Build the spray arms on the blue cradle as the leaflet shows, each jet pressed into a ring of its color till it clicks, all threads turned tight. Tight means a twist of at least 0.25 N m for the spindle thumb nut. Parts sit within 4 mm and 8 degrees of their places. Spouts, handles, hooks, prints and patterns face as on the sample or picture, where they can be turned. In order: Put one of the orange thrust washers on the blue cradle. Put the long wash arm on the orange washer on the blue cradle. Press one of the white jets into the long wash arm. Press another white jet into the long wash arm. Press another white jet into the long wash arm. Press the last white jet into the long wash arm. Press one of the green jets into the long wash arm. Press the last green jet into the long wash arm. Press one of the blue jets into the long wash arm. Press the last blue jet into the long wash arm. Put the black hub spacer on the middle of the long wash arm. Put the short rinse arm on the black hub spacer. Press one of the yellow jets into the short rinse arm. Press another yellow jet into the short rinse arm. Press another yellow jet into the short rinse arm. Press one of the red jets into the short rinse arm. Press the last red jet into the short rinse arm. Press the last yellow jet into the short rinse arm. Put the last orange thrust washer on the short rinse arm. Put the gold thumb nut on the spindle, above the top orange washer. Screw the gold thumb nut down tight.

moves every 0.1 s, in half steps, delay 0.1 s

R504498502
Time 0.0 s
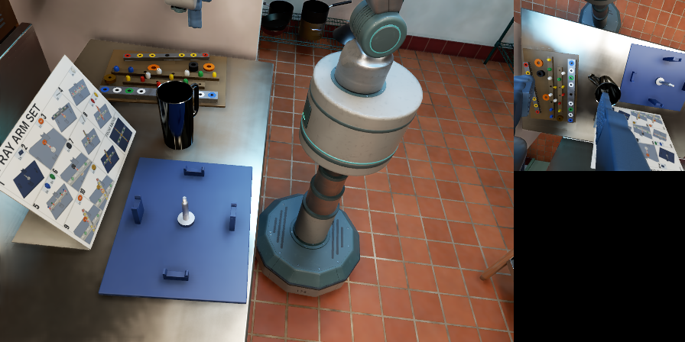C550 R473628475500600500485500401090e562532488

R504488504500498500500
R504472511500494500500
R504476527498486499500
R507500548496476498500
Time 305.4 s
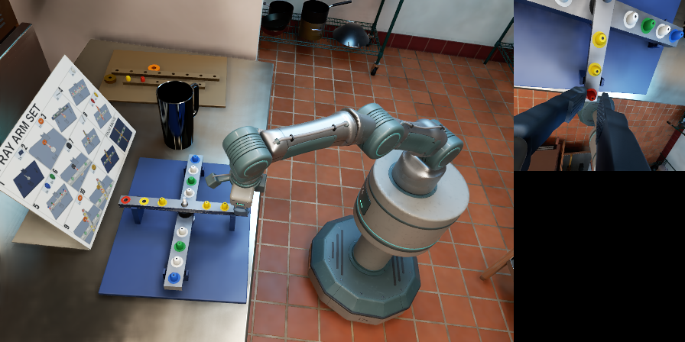C550 R509694389504597525515474595022e587655418

R504488502e493508496
R504480502e493494496
R505468503e495480497
R505462503e495474497
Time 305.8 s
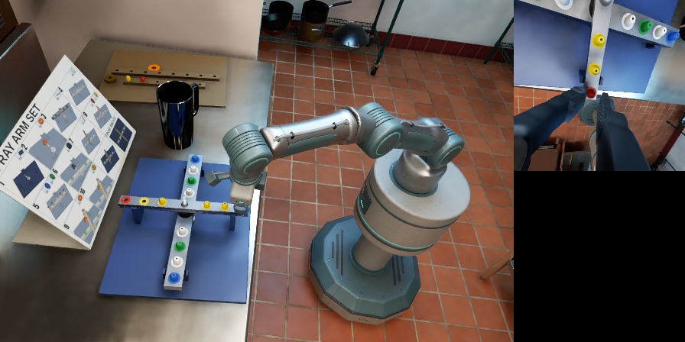C550 R509692389504597526515474595022e587654418

R505454503e491476496
R504448502e487484494
R503450504e489482495
R504456504e493474496
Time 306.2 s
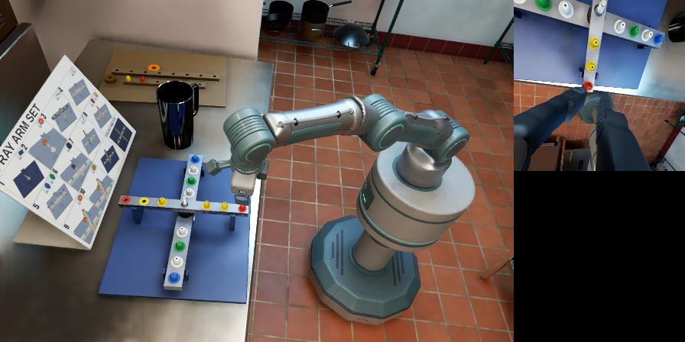C550 R509682389504597525515474595022e586647417

R504460504e496468498
R505458503e496468498
R505456503e495470497
R505458503e495472497
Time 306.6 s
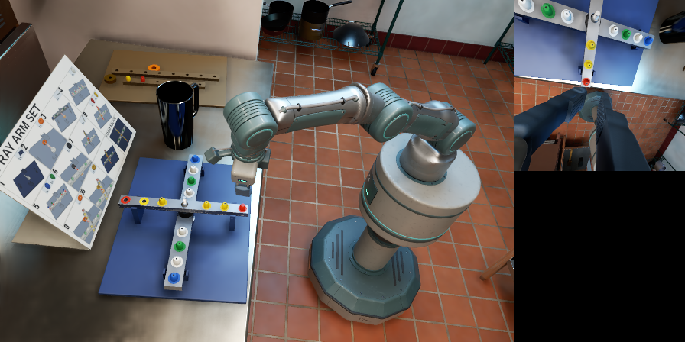C550 R509673389504597526515474595022e586639417

R505460503e495470497
R505460503e496466498
R505456503e495470497
R504456504e495470497
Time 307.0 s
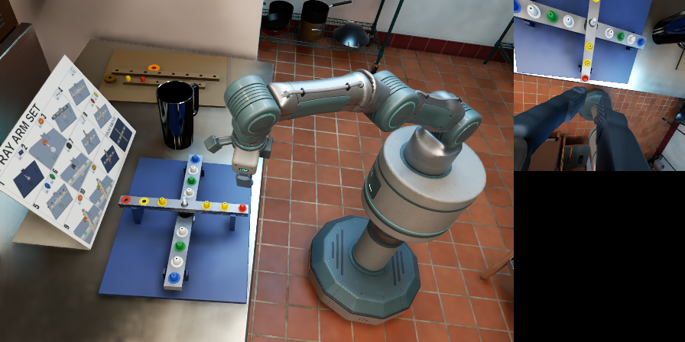C550 R509665389504597526515474595022e586631417

R504458504e496468498
R504460504e496466498
R505456503e496466498
R505454503e495466497
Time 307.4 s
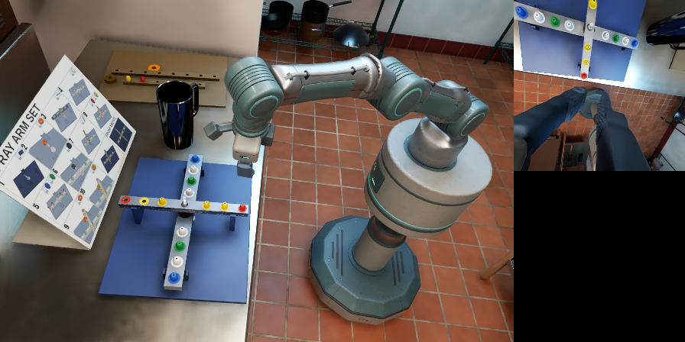C550 R509657389504597526515474595022e586622417

R507452504e495468497
R507456504e495470497
R505460503e495472497
R505460503e495470497
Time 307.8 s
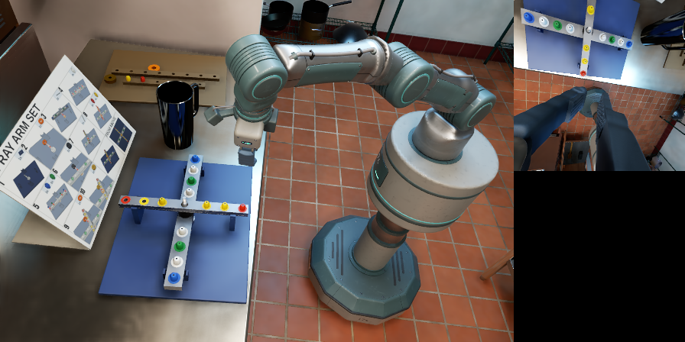C550 R509648389504597526515474595022e586613417

R504458504e495470497
R506458505e496466498
R506458505e496468498
R505460503e495470497
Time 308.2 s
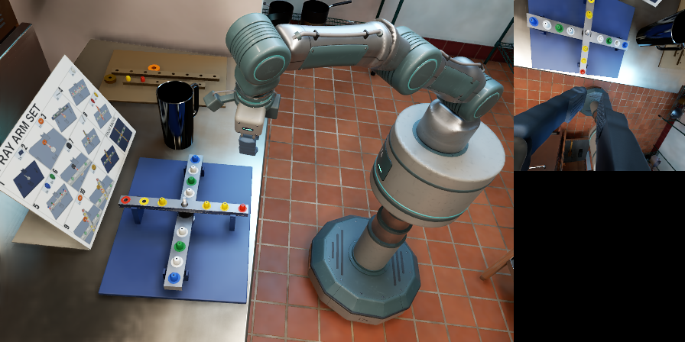C550 R509639389504597526515474595022e586604417

R505464503e498460499
R505474503e502456501
R507482504e500476500
hold
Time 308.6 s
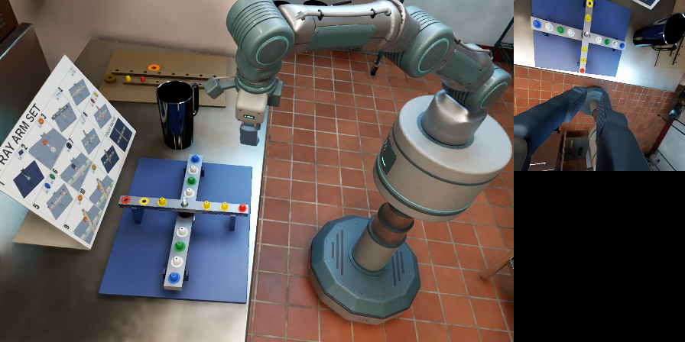C550 R509632389504597526515474595022e587594418

hold
hold
hold
hold
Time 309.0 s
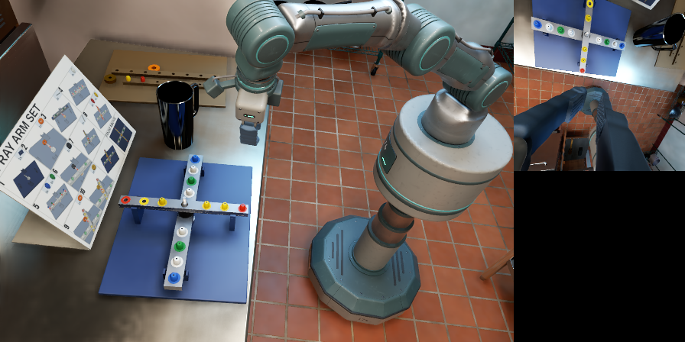C550 R509632389504597526515474595022e587593418

B504499500
B512497500
B522493500
B533490499
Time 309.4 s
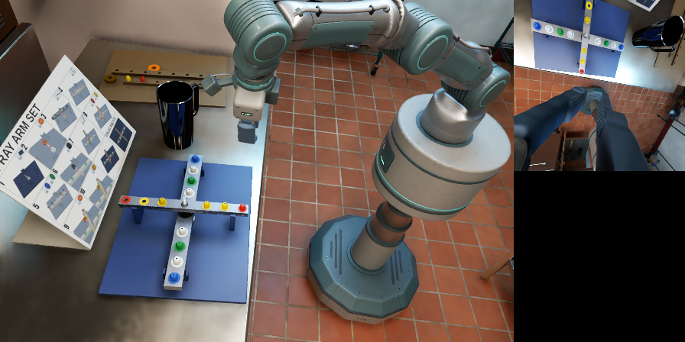C550 R507631390504597526515474595022e585593419

B543488499
B551486499
B556484500
B560482499
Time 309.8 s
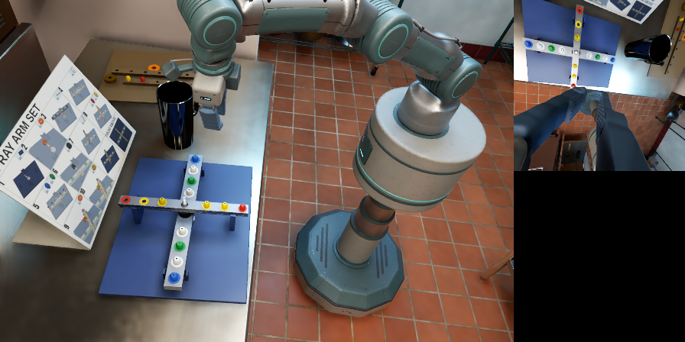C550 R491632398504597526515474595022e569593426

R507496504 B562482499
B562482499
B560483499
B556484499
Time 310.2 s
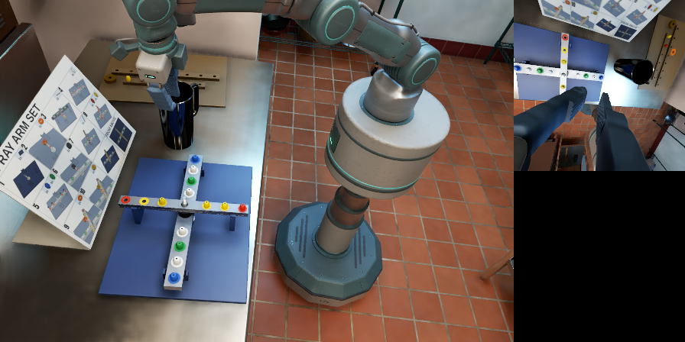C550 R463632411504597525515474595022e545593438

B549486499
B541488499
B532490500
B522493500
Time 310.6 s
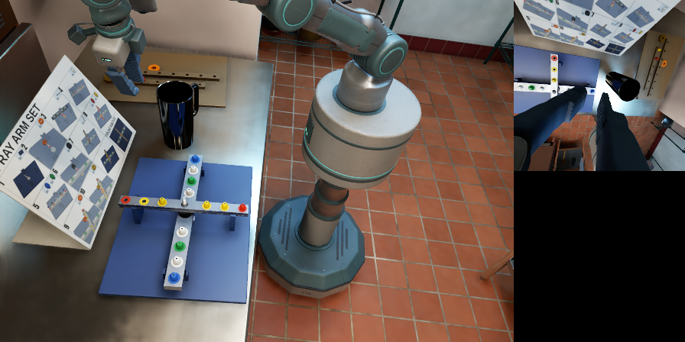C550 R445632420504597525516474595022e525592447

B511497500
hold
hold
hold
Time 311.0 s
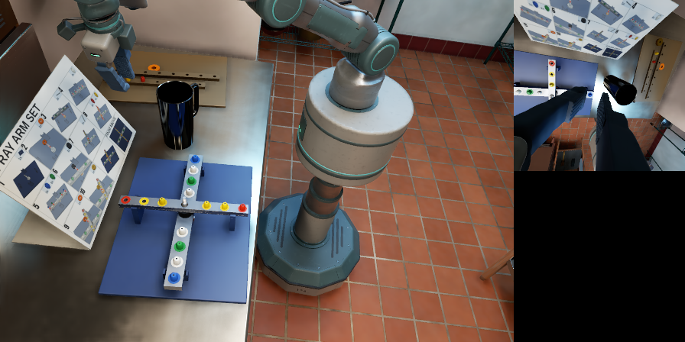C550 R441632422504597525516474595022e519592450

hold
hold
hold
hold
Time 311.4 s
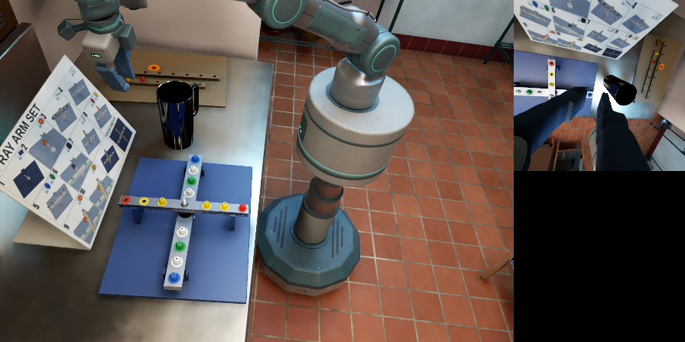C550 R441632422504597525516474595022e519593450

R503506521500504500500
R499516542500510500500
R495526567497528501500
R495532580497548501500
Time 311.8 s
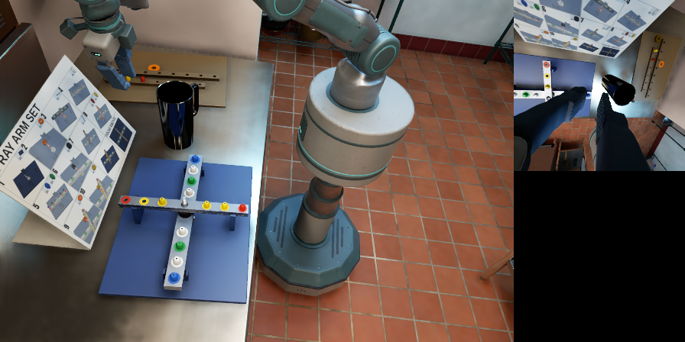C550 R440634426505597526519474595022e520589453

R493536589497562501500
R492538588499568502500
R493538586499570502500
R493538586498570504500
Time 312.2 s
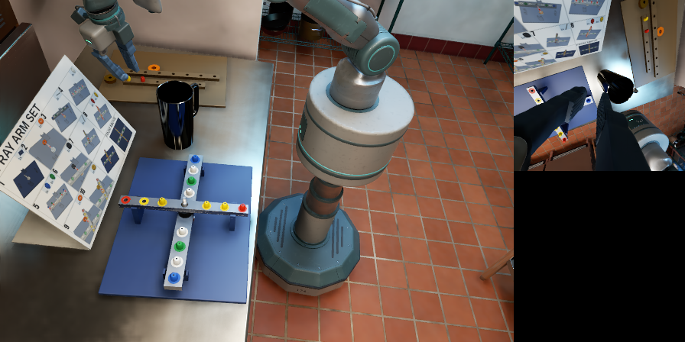C550 R438643445515597519561476576022e518585463

R492538588498570504500
R492538588499570502500
R488538586499570502500
R489540584499570502500
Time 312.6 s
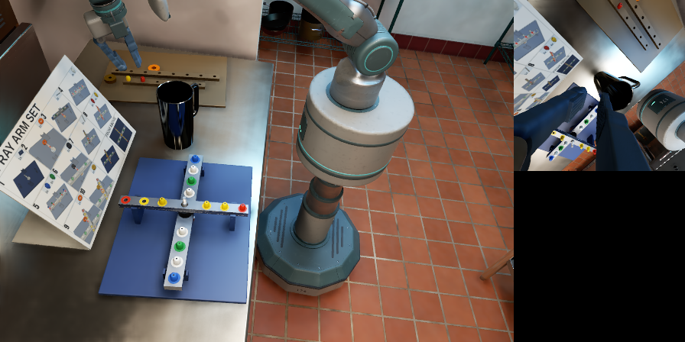C550 R435652463521597508591477536022e515584475

R489542584500570504500
R489544584500570504500
R487544583501568503500
R484546581501568503500
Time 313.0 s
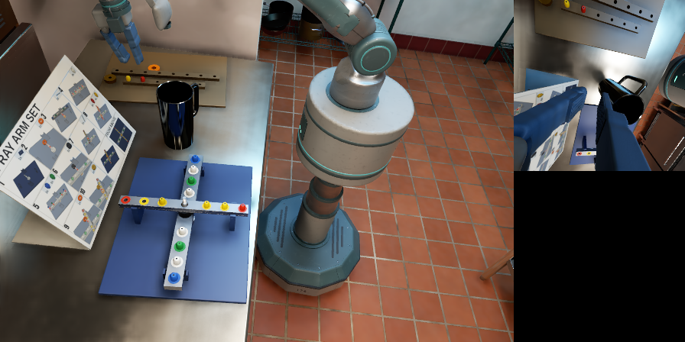C550 R432661481520598497597480486022e513584487

R482548580501570503500
R485548580501570503500
R485550580501570503500
R484550577503570504500
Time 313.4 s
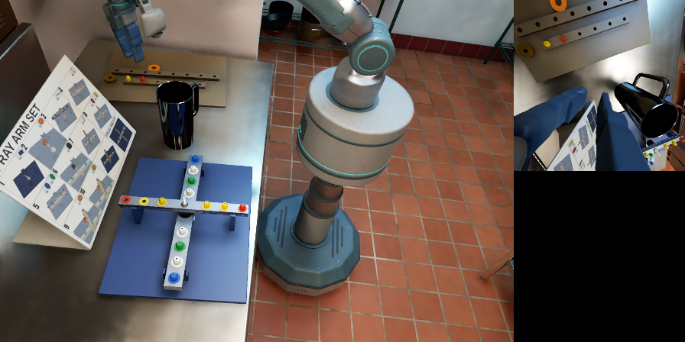C550 R427672497515598488578481440022e511587497

R484552577503570504500
R482554576503568504500
R480556575504568502500
R479558572504568502500
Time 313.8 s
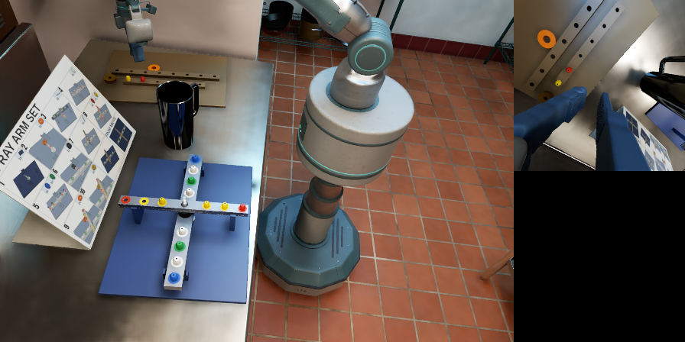C550 R424682512508598484544482412022e509592507

R482566567502556501500
R486570560502540501500
R490570542502520501500
R496560521
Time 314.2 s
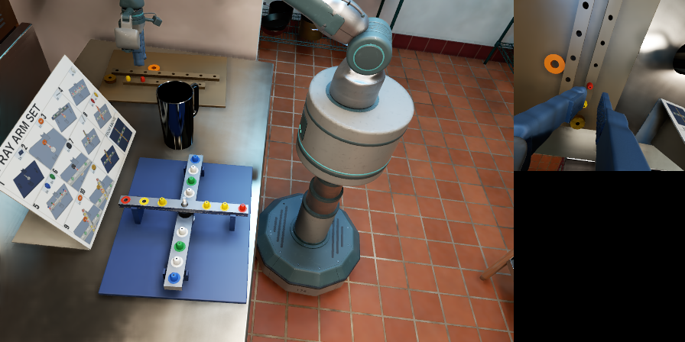C550 R419698528501599484503484401022e506601515

R501544507501500503500
R504528500
R503512499
hold
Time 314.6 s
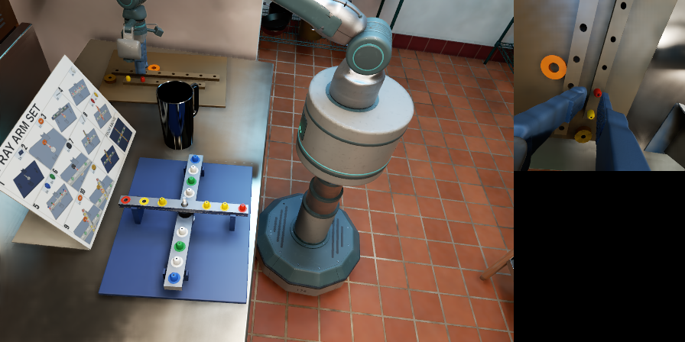C550 R419708529500599484502484401022e504607517

hold
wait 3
R503496495
R501496494
hold
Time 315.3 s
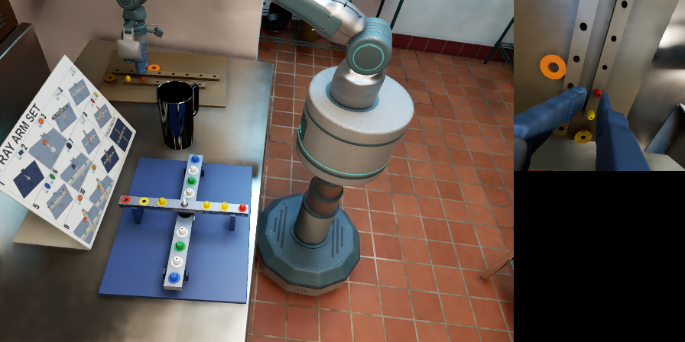C550 R418708529500599484502484401022e504607517

hold
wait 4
R505508494
R508520488
R508526488502502501500
